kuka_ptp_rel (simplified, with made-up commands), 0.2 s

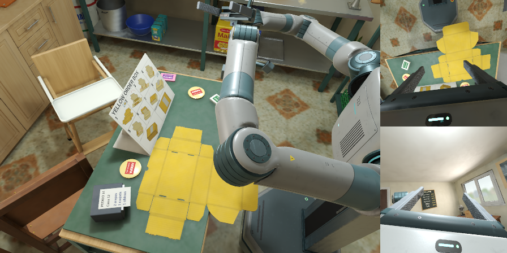R joints 57 66 -44 116 49 13 -119, 638 -247 576, 53 69 49, 85 -42 -32, 128. L joints 109 16 -85 100 -71 97 -93, 522 -10 358, 0 0 -100, 0 100 0, 128. Torso joints 737. Base. Camera 524 606 1004, 13 -60 -79, -97 -24 2

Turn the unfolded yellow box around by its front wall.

R: PTP_REL {A1 4.63, A2 -5.19, A3 -4.96, A4 -0.93, A5 13.67, A6 -10.23, A7 1.81}
